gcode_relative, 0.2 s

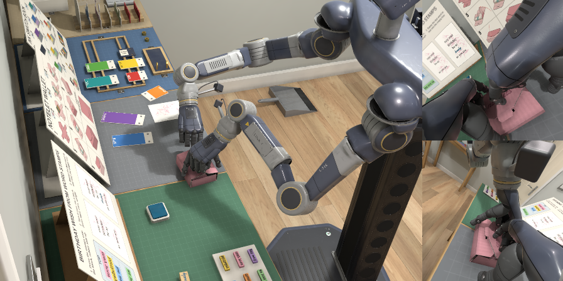R 505 -110 847, 0 24 -97, 1 97 24, 49, tips 15 3 124, 15 90 125, 6 43 75, -10 40 66, -21 39 60. L 501 -33 833, 0 0 -100, -97 -24 0, 71, tips 15 12 123, 15 -105 124, 6 -43 74, -10 -40 66, -21 -39 59. Base. Camera 744 1200 2055, -16 -73 -66, -98 17 5

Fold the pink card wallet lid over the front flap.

T1 G91 G1 X-8.1 Y-1.2 Z1.5 A0.0 B0.0 C0.0 S48.4
T2 G91 G1 X0.0 Y0.0 Z0.0 A0.0 B0.0 C0.0 S70.9
